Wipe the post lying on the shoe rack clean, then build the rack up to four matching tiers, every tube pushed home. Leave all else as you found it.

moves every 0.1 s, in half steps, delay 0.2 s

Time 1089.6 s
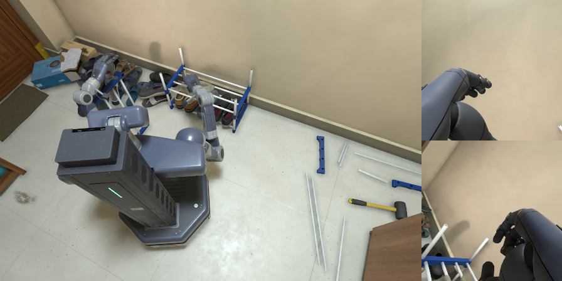C561 R448769488468577556462436567018t517524607i517570608m506544574r490540566l479539560e487804394 L363726483536554576477584451096t515512623i521395624m504396625r487395622l473400605e343793409

R500486497503500500500 L505502496501498504500
R500470497505500504500 L512508496502496509500
R500444497509498506500 L524516495502492516500
R502418499514496509500 L534524492505488524500
R500402497518496511500 L540530490507486530500
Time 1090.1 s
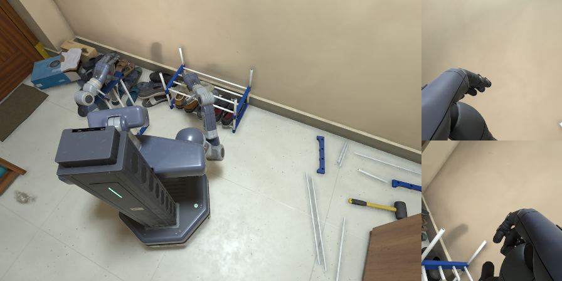C561 R448764488467575558463433565018t517524607i517570608m506544574r490540566l479539560e488803395 L364728482531555577475583451096t515512623i521394624m504394626r488393621l472397603e344794408

R500396497518496511500 L542532489507486532500
R500398497518496511500 L544532489505486534500
R500402497518496511500 L544532489505484534500
R500420497514498509500 L544534489507484532500
R500446497509498506500 L544534489507486532500
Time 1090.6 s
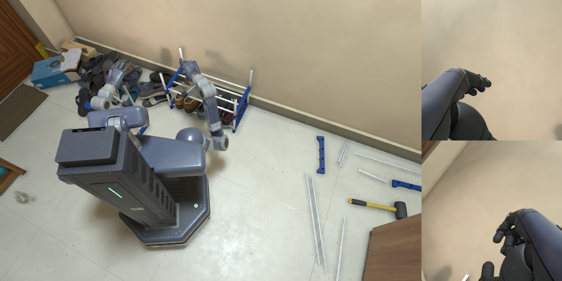C561 R448737488458561568468420552018t517524607i517570608m506544574r490540566l479539560e493795406 L375737480504556583458576451096t515512623i521394624m504394626r488393621l472397603e349799403

R500470497507500502500 L543534490507486532500
R499488498504500502500 L543534490507484532500
L543536490505484534500
R500500500 L541538491505484534500
L536544491506484531500
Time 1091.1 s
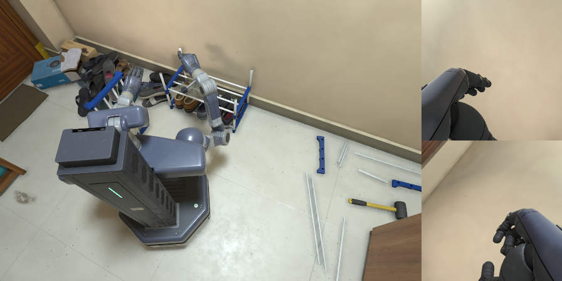C561 R448726488455554571471416546018t517524607i517570608m506544574r490540566l479539560e495790412 L386746478475547585443564448096t515512623i521394624m504394626r488393621l472397603e356804395

L528552491506482531500
L517564492504480532500
L507574492501480532500
L502580493501480532500
L502582493503480530500
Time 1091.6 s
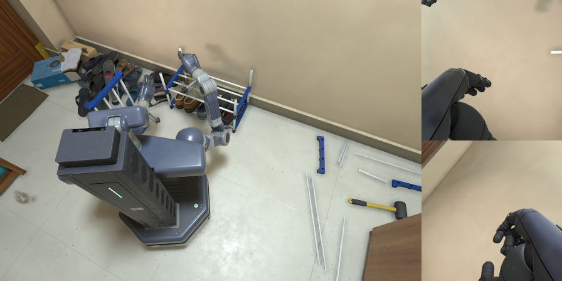C561 R448726488455554571471416546018t517524607i517570608m506544574r490540566l479539560e495790412 L393761475449532580436547440096t515512623i521394624m504394626r488393621l472397603e360808385

L501582492502480529500
L500582493500478530500
L500584493501478532500
L500584493503480530500
L490580490499482526500
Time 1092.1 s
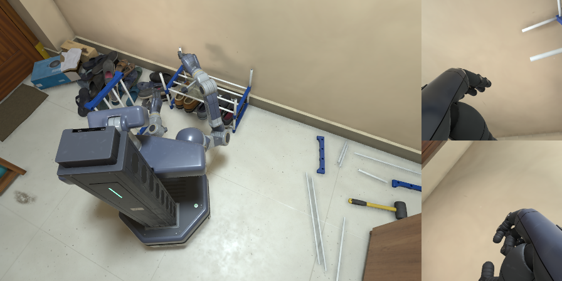C561 R448726488455554571471416546018t517524607i517570608m506544574r490540566l479539560e495790412 L393783473428513568438529427096t515512623i521394624m504394626r488393621l472397603e359811373

L475578487496484521500
L456574481494486515500
L437570477492488509500
L428568474489490506500
L425568474489490506500
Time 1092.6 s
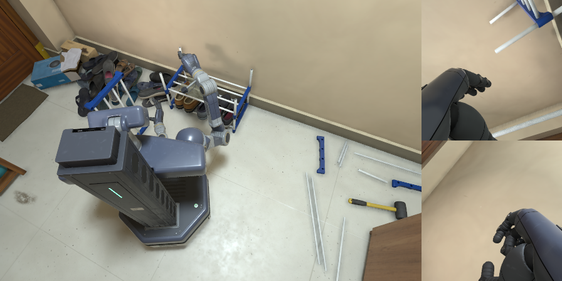C561 R448726488455554571471416546018t517524607i517570608m506544574r490540566l479539560e495790412 L385804469417499556445515418096t515512623i521394624m504394626r488393621l472397603e358811367

L425566474489492506500
L425564474488492504500
L427554483490492503500
L428540497492494503500
L431522512
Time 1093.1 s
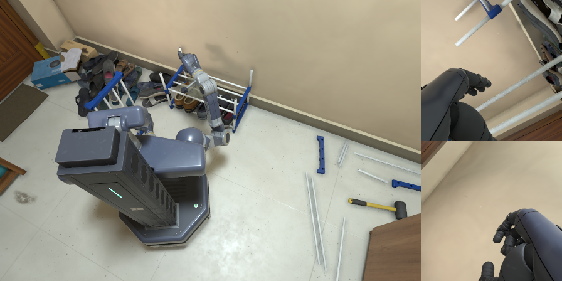C561 R448726488455554571471416546018t517524607i517570608m506544574r490540566l479539560e495790412 L364823462413500549451503413096t515512623i521394624m504394626r488393621l472397603e357810349

L437508523498498501500
L453502523
L468498517
L482498509
hold
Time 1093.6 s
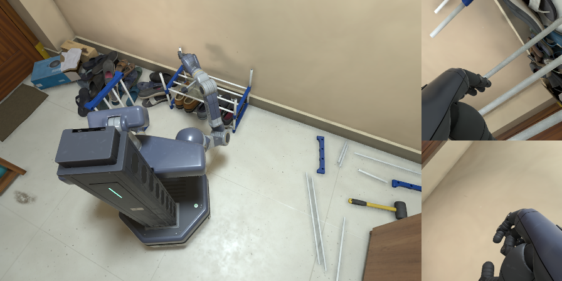C561 R448726488455554571471416546018t517524607i517570608m506544574r490540566l479539560e495790412 L348827466411500546454500411096t515512623i521394624m504394626r488393621l472397603e359810346

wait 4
R500498497
hold
hold
R499498498 L491500504
L480500510
L471500515502502499500
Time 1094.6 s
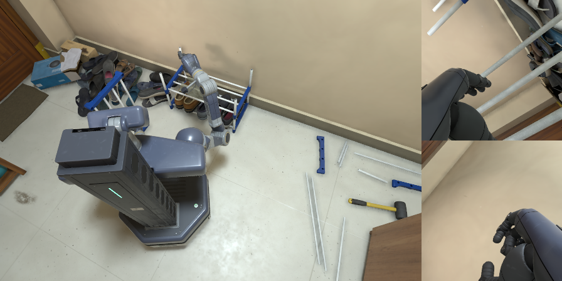C561 R448726488455554571471416546018t517524607i517570608m506544574r490540566l479539560e495790412 L347827467411500546454500411096t515512623i521394624m504394626r488393621l472397603e359810346

L468500517
L468500517
L471498515
L478498511
L483500508
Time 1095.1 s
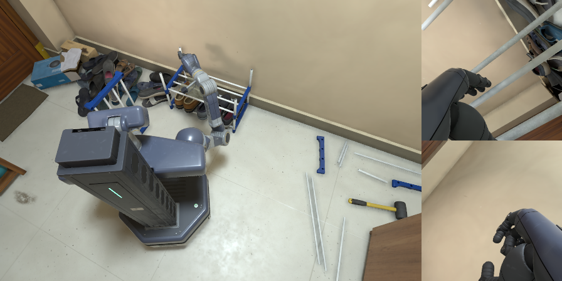C561 R448726488455554571471416546018t517524607i517570608m506544574r490540566l479539560e495790412 L339828471412500547453500412096t515512623i521394624m504394626r488393621l472397603e360810348

L491500504
hold
hold
Lt500491501m500504499r500505500l500504502
Lt500484501m500512499r500513500l500510505
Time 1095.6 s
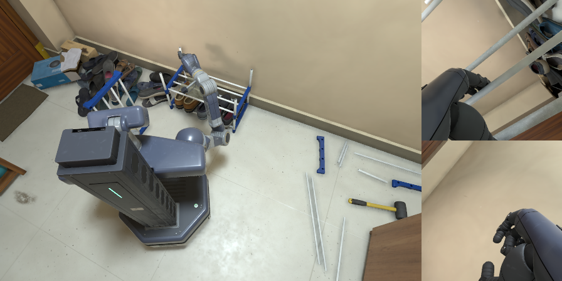C561 R448726488455554571471416546018t517524607i517570608m506544574r490540566l479539560e495790412 L336828473412500547453500412096t515512623i521394624m504394626r488393621l472397603e361810350

Lt500485501m500511500r500513500l500510505
Lt500487500m500513500r500513500l500511503
Lt500501500m500512500r500499500l500499500
Lt500491501i500504501m500501500r500501501
Lt500479500i500509503m499500500
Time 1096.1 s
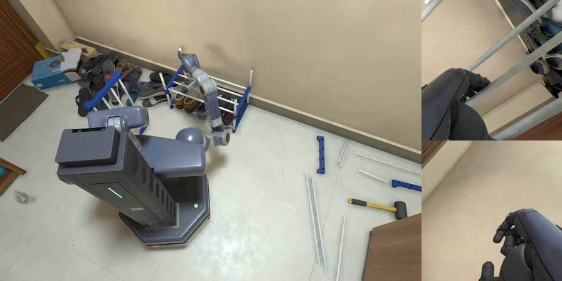C561 R448726488455554571471416546018t517524607i517570608m506544574r490540566l479539560e495790412 L336828473412500547453500412085t515500624i521394624m504405625r488404621l472406607e361810350

Lt501467498i500514503m500502500r500505501
Lt501468497i500514503m500507500l500501500
Lt501468497i500517504m500510500l500503501
Li500515504m500511500
Lt501469497l499503501
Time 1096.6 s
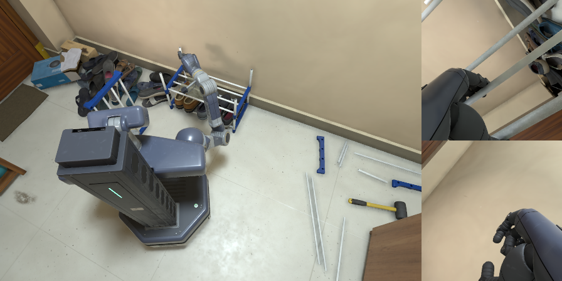C561 R448726488455554571471416546018t517524607i517570608m506544574r490540566l479539560e495790412 L336828473412500547453500412079t515496624i521398625m504405625r487402622l473404606e361810350

Lm500508500l499501500
Lt501467497m500507499l499500500
hold
hold
hold
hold
hold
hold
Lr501504500
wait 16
Lm501507500l499501501
hold
Ll499502501
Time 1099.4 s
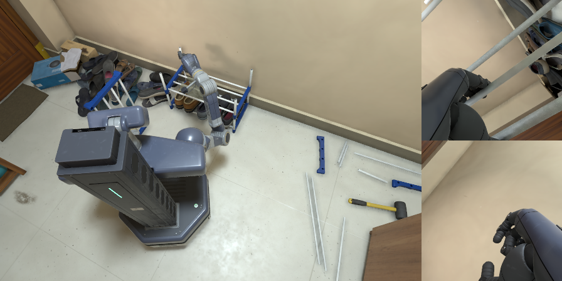C561 R448726488455554571471416546018t517524607i517570608m506544574r490540566l479539560e495790412 L336828473412500547453500412081t515498624i521397625m504407625r488403622l472405607e361810350

Li499515503l499501500
hold
Ll499503501
Li499516504l499500500
Lt501466497
hold
Lr500505500
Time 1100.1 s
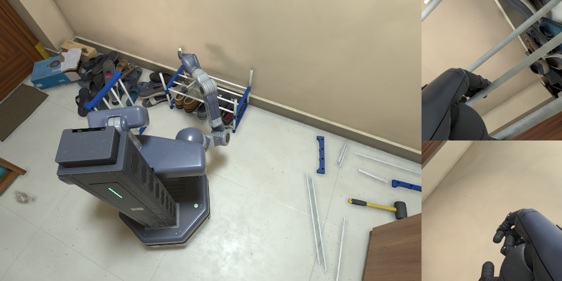C561 R448726488455554571471416546018t517524607i517570608m506544574r490540566l479539560e495790412 L336828473412500547453500412081t515498624i521397625m505407626r488403622l472405607e361810350

Ll499501500
hold
hold
Ll499500500
hold
Li499514503
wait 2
Li499516504
hold
L499496498
L499490498i499514503m500508499
L500482500l500501500
L500468500
R500498497 L500454500t498467497r500506501
L500440500
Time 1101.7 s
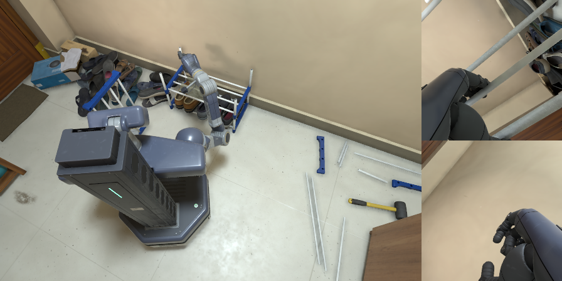C561 R448726488455554571471416546018t517524607i517570608m506544574r490540566l479539560e495790412 L336825473412500547453500412080t518497624i520397625m504407626r488404621l472406607e361810349

L501428502i500514503
L500422510500500503500t497467496r501505500
L498424524498498507500r501504500
L495438549494494512500t496467496l500499500
L494454575490492517500t496468497r500505500
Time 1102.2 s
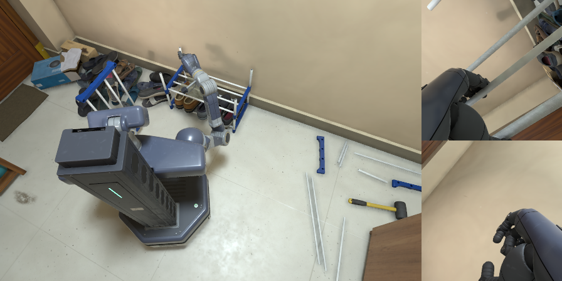C561 R448726488455554571471416546018t517524607i517570608m506544574r490540566l479539560e495790412 L336808474412499547453499412079t518497624i520398625m504407626r488404622l472406607e361810350

L493466593489490521500t495469497
L492470602487488522500l500503501
L491472604487490522500r501507501l500503501
L493474603487490522500
L491474604487490522500l500501500
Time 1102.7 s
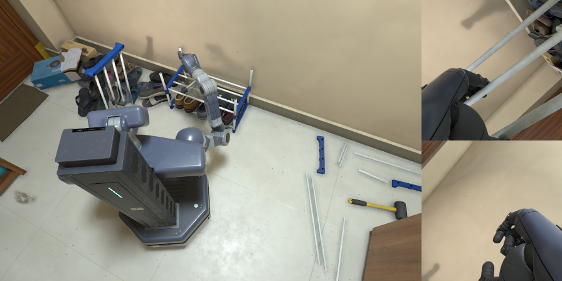C561 R448726488455554571471416546018t517524607i517570608m506544574r490540566l479539560e495790412 L333796498409487539464482409079t516496624i521397625m504406625r487403621l472405607e358810376

L494472602489490521500i500514503r501506501
L497472585491490514500
L504472562492490506500
L515470529494488492500r500505500
L524466502498488481500
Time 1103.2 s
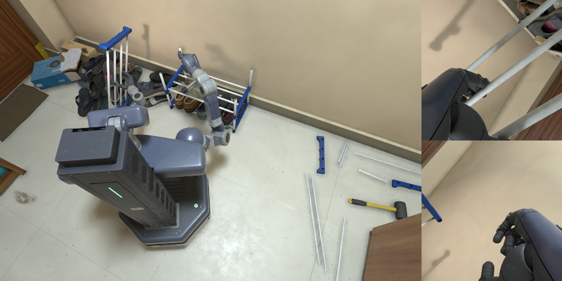C561 R448726488455554571471416546018t517524607i517570608m506544574r490540566l479539560e495790412 L332789523408475531478467408079t516496624i521398625m505406625r488403622l473405607e358797407

L528466487501488474500
L528466481504486472500r500506501
L530466480504486472500
L530464480501486472500l499501500
L530464477501484472500
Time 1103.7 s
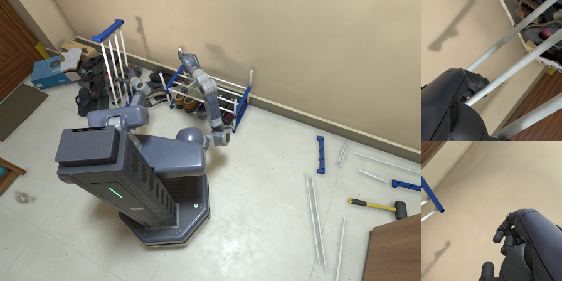C561 R448726488455554571471416546018t517524607i517570608m506544574r490540566l479539560e495790412 L338781522402494519484470406079t516496624i521398625m505406625r488403622l473405607e365790415

L530466477502484473500r501505500
L529466478504486472500
L529468478503488470500
L530474477501490472500i500513503r500506501
L532480476501492472500t496468497
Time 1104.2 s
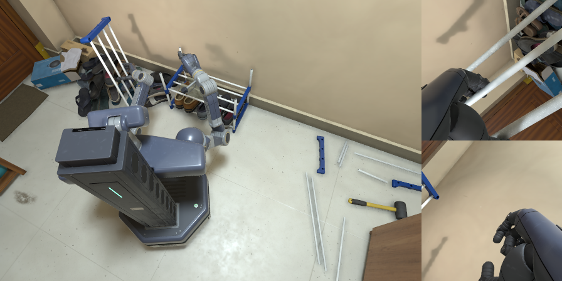C561 R448726488455554571471416546018t517524607i517570608m506544574r490540566l479539560e495790412 L347774516402520506489475404079t516496624i521398625m505406625r488403621l472405607e374783420

L532486476503494470500
L532488476504494469500
L529488475503494468500r501505500
L532488476501496469500
L532490476503496470500t497468497
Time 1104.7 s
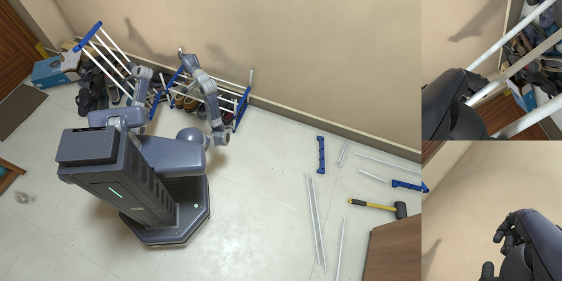C561 R448726488455554571471416546018t517524607i517570608m506544574r490540566l479539560e495790412 L356771509412547500489480403080t515496624i521397625m505406625r488403622l472405607e380779422

L531488474503496470500r500506501
L531488474501496469500
L532490476501496469500
L529490475501496469500r501505500
L529490475503496468500
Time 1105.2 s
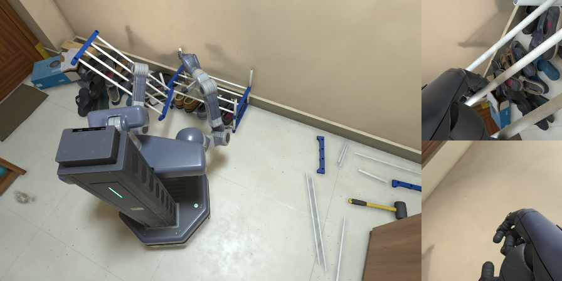C561 R448726488455554571471416546018t517524607i517570608m506544574r490540566l479539560e495790412 L366769503429571498487485402080t515496624i521398625m505406625r488402622l472405607e385776421

L531490474504496469500
L531490474503496470500r500506501
L531490474501496469500
L528490474501496469500
L529492475501496469500t498468497
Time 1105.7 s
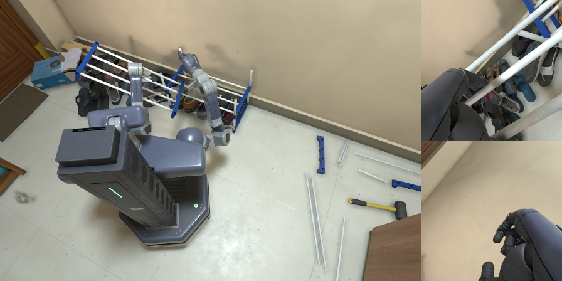C561 R448726488455554571471416546018t517524607i517570608m506544574r490540566l479539560e495790412 L375768496453588498487491401080t515496624i521398625m505406625r488402622l472405607e390775420

L529492475501494469500r501505500
L529492475503496470500
L528492474503496470500
L526494475501496472500r500506501
L524494479501496474500
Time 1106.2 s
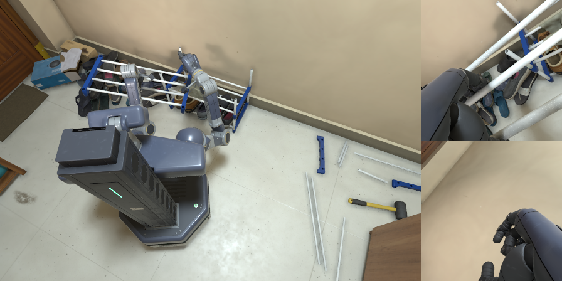C561 R448726488455554571471416546018t517524607i517570608m506544574r490540566l479539560e495790412 L384767489481598499489497401080t515496624i521398625m504406625r488402621l472405607e395774418

L518494484501498479500
L512494489500498487500r501505500
L505496494
hold
Lt499468497r500506501
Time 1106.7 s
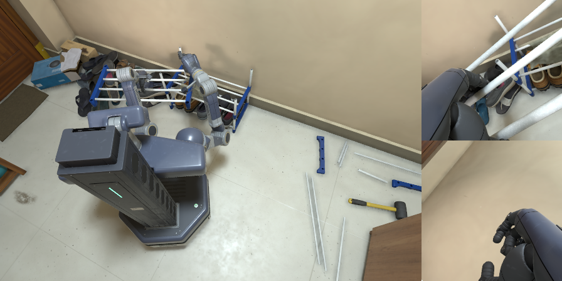C561 R448726488455554571471416546018t517524607i517570608m506544574r490540566l479539560e495790412 L390766485500600499492499400080t515496624i521398625m504406625r488402622l472405607e398775415

hold
L499496498502500499500
Lr501505500
hold
hold
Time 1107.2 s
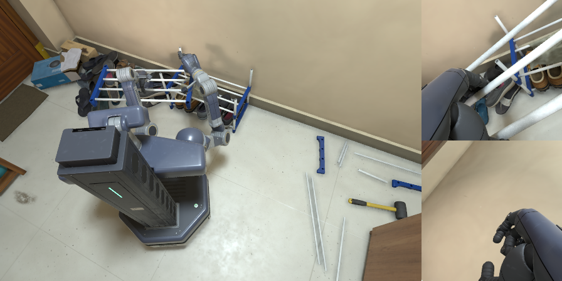C561 R448726488455554571471416546018t517524607i517570608m506544574r490540566l479539560e495790412 L390766485500600500492500400080t515496624i521398625m504406625r487402622l472405607e398775415

Lr500506501
hold
hold
hold
Li500513503r501505500
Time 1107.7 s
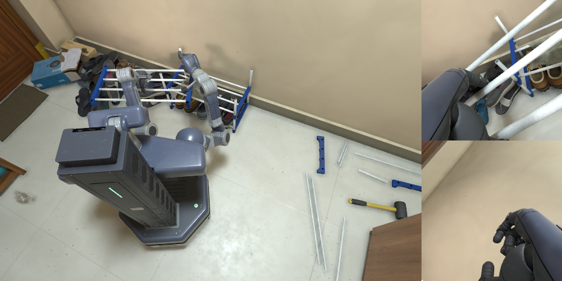C561 R448726488455554571471416546018t517524607i517570608m506544574r490540566l479539560e495790412 L391766485500600500492500400080t515496624i521398625m504406625r487402622l472405607e398775415

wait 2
Lr500506501l499502501
hold
Ll499503501
Lt500468497l500503501
Lr501505500l500502501
hold
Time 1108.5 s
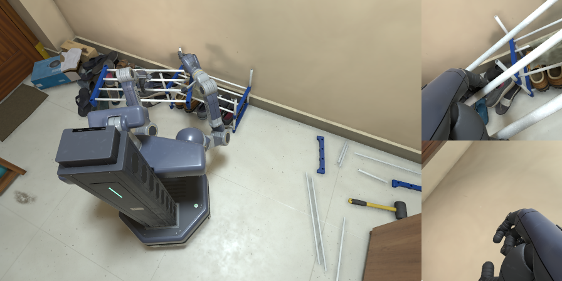C561 R448726488455554571471416546018t517524607i517570608m506544574r490540566l479539560e495790412 L391766485500600500492500400080t515496624i521397625m504406625r487402622l472404607e398775415

Ll500501500
Lr500506501l500503501
Li500513503l500503501
Ll499502501
Lt499468497l499500500
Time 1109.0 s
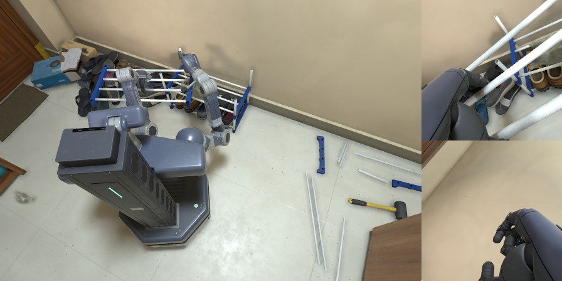C561 R448726488455554571471416546018t517524607i517570608m506544574r490540566l479539560e495790412 L391766485500600500492500400080t515496624i521397625m504406625r488402621l472405607e398775415

Lr501505500
Ll500502501 B501500499
B502500498
Lt498468497 B503499498
Lr500506501l500503501 B503499498
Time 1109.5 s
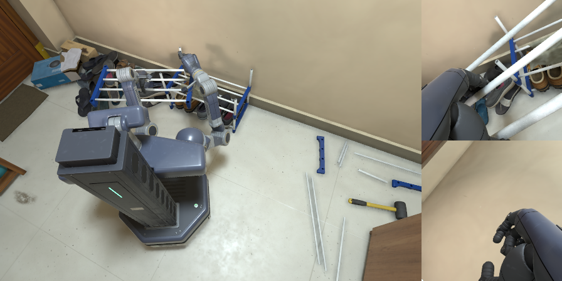C561 R448726488455554571471416546018t517524607i517570608m506544574r490540566l479539560e495790412 L391766485500600500491500400080t516496624i520397625m504406625r488402621l472405607e398775415

Ll500503501 B503499497
Ll500502501 B504499496
Lt499468497i501512503r501505500l500501500 B505499495
Ll500501500 B506499495
Ll500503501 B507499494
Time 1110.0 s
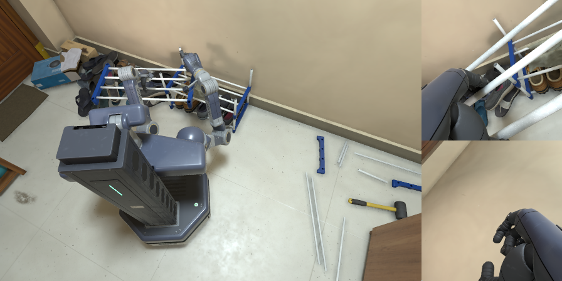C561 R450726489456554572472416546018t517524607i517570608m506544574r490540566l479539560e496790413 L393766487500600500490500400080t515496624i520397625m504406625r487402622l472404607e399775417

Li500513503r500506501 B507499494
Ll499501501 B507498494
B508498493
Li500512503 B509498492
Lt500468497l500502501 B509498492
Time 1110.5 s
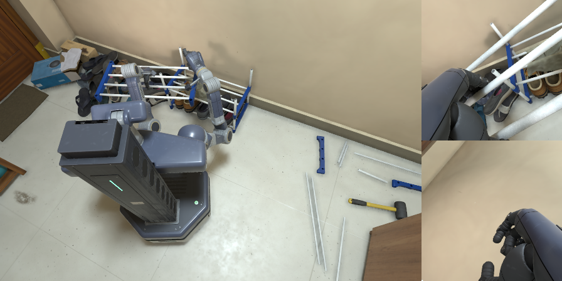C561 R454726492457554573473416547018t517524607i517570608m506544574r490540566l479539560e498790415 L397766492500600500488500401080t515496624i521397625m504406625r488402622l472404607e401775421

Ll500502501 B509498492
B509498492
Lr500505500l500503501 B510498491
B510498491
Ll500502501 B510498491
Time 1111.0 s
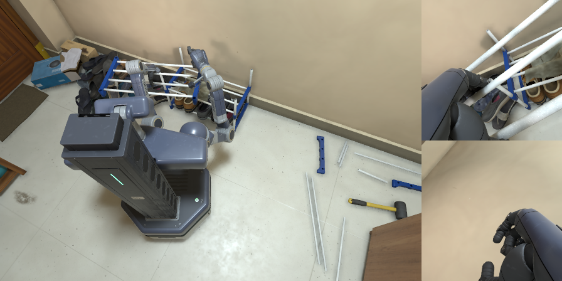C561 R460726496460554574474416547018t517524607i517570608m506544574r490540566l479539560e501790417 L402766497500600500485500401080t515496624i521396625m504406625r487402622l472404607e405775426

Lr501506501 B511498491
Ll500501501 B511498491
Ll500503501 B510498491
Ll500503501 B510498490
Lr500505500l500503501 B511497490
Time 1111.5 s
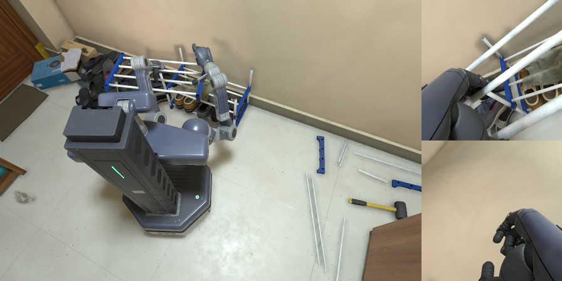C561 R466726500462554575476416548018t517524607i517570608m506544574r490540566l479539560e505790420 L408766504500600500481500402080t515496624i521396625m504406625r488402621l472404607e408775433

Ll499501500 B511497491
B510498492
Lr500506500 B509498491
B509498491
B509498492
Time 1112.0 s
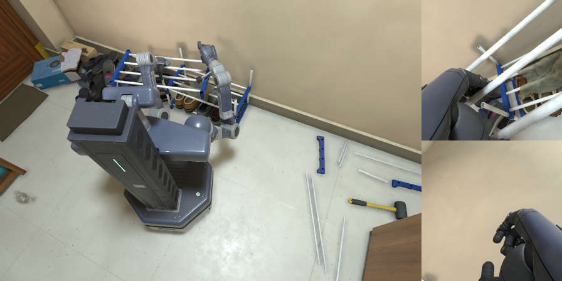C561 R472726504465554577478416549018t517524607i517570608m506544574r490540566l479539560e508790422 L415766509500600500478500402080t516497624i521396625m504406625r487402621l472405607e412775439

B509498493
Lr501506501 B509498493
B508499493
B508499493
B507498493
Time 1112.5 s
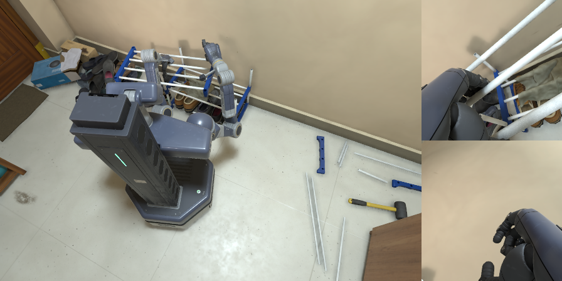C561 R478726507467554578479416550018t517524607i517570608m506544574r490540566l479539560e511790424 L421766514500600500475500403080t516497624i521396625m504406625r488403621l472405607e416775444

Lr500505500 B506498494
Lt499468497 B506499495
B506499496
Lr501506501 B505499496
B504499496
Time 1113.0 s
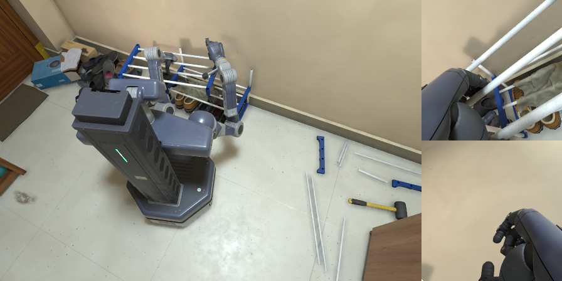C561 R482726509469554578480416550018t517524607i517570608m506544574r490540566l479539560e514790426 L425766518500600500473500404080t516497624i521396625m504406625r487403621l472405607e419775447

B503500497
Lt498468497r500505500 B502500498
hold
B501499499
Lr501506500 B503499498
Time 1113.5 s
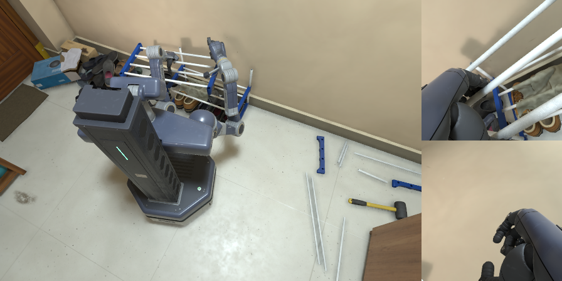C561 R484726511470554579481416551018t517524607i517570608m506544574r490540566l479539560e515790427 L427766519500600500472500404080t515497624i521396625m504406625r488403622l472405607e420775449

B512498490
B523495479
B528493474
B522495481
hold
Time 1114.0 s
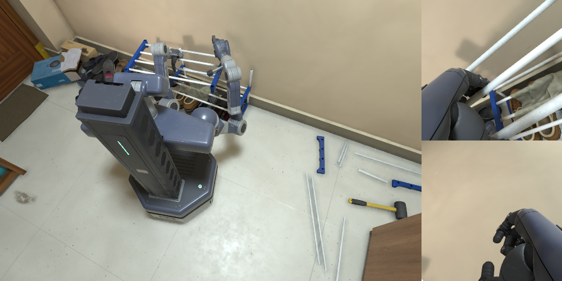C561 R492726514474554580483416551018t517524607i517570608m506544574r490540566l479539560e518790429 L436766526500600500467500405080t515497624i521396625m504406625r488403621l472405607e425775454

hold
hold
hold
hold
hold
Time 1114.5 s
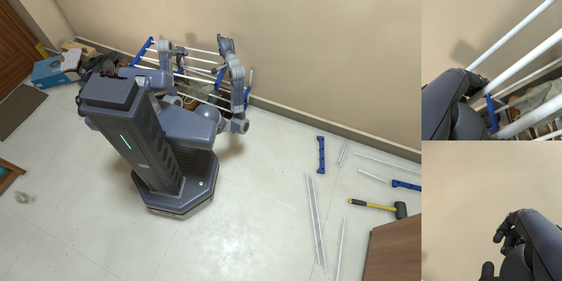C561 R497726516475554581484416552018t517524607i517570608m506544574r490540566l479539560e522790431 L440766529500600500465500406080t515497624i521396625m504406625r488403621l472405607e429775460

hold
L499498498
hold
hold
Lr500506501
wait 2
Ll500501500
hold
R500500497 L500496503
R510508490496500498500 L499494516502502503500l499500500
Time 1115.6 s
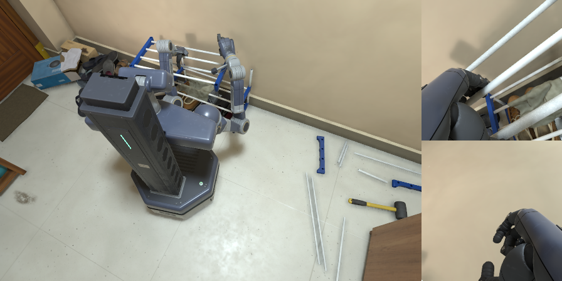C561 R497726516475554580484416552018t517524607i517570608m506544574r490540566l479539560e522790431 L440766529500600500465500406080t515497624i521396625m504406625r487402621l472405607e429775459

R524518482490502497500 L503492533504504509500
R541530469484502495500 L508486554509504516500
R556542458478502494500 L519484561512506519500
R565548450475504494500 L541484544509506518500
R567552449474504492500 L566484520509506516500
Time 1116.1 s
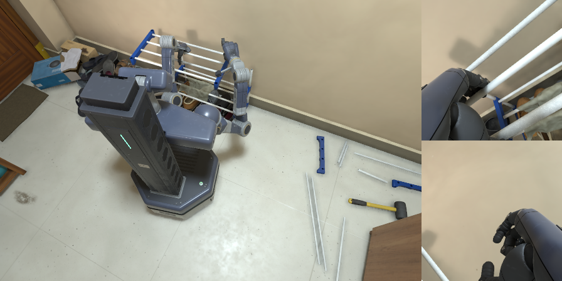C561 R504732511478562575483421559018t517524607i517570608m506544574r490540566l479539560e524791427 L442764538491600504463501407080t515496624i521396625m504406625r487402621l472405607e428772463

R565558453475504494500 L588486496510506513500l500501500
R560564457475504494500 L600488480508504511500
R554572462478502494500 L601490474507504512500
R546578465481502494500 L593494474506504511500
R540584470482502496500 L576504478506504508500
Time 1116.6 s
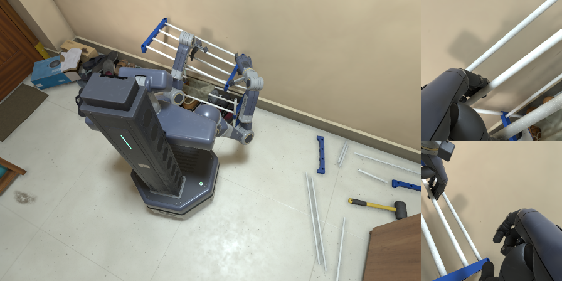C561 R522749498485579560481438576018t517524607i517570608m506544574r490540566l479539560e527793417 L463762540478597512458501409080t515496624i521396625m504406625r487402621l472405607e432765464

R539588473484502495500 L555516483l499500500
R539590473484502495500e469526463 L531528491503502500500
R540588470485504496500 L510534497
R540586470485504496500 L500528497500500500500
R539586473484502495500 L499518498
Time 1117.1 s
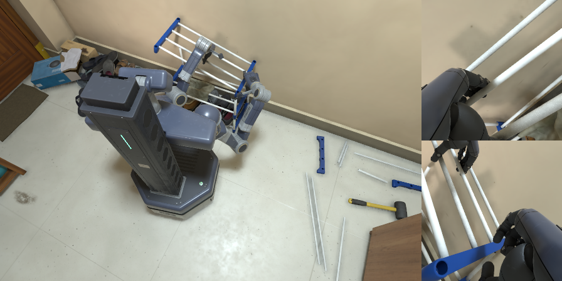C561 R534774489489588547481452585018t517524607i517570608m506544574r490540566l479539560e519801407 L479766536472595516456502410080t515496624i521396625m504406625r488402621l472405607e437761460

R538584474484502495500 L499506498
R532576476486502495500
R526556481490502497500
R516534488493502498500
R508514494
